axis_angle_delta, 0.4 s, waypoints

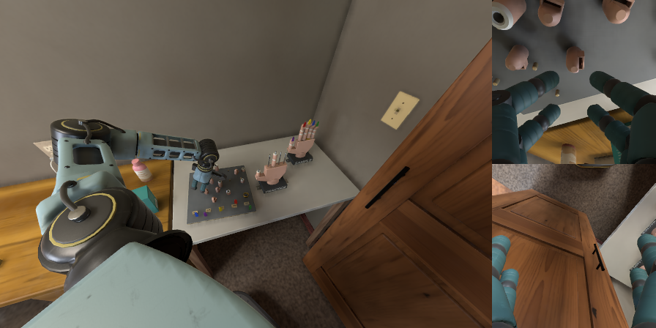R 398 -189 605, 0 0 -100, 0 100 0, 112, tips 19 -66 131, 19 66 131, -19 66 131, -19 -66 131. L 334 483 67, -13 28 -95, -90 -43 0, 27, tips 19 22 131, 19 -21 131, -19 -21 131, -19 21 131. Base. Head 39 46. Camera 115 52 651, 54 44 -71, 63 -78 0

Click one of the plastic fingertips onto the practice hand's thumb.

right position: 0.0 0.0 0.0; rotation: 0.68 -0.73 0.05 0.1
left position: -0.1 0.0 -2.3; rotation: 0.40 -0.51 0.77 0.7; gripper: 2.8; thumb: 0.0 0.1 0.0; index: 0.0 -0.1 0.0; middle: 0.0 -0.1 0.0; ring: 0.0 0.1 0.0
base: 0.0 0.0 0.0
head: -0.1 0.0
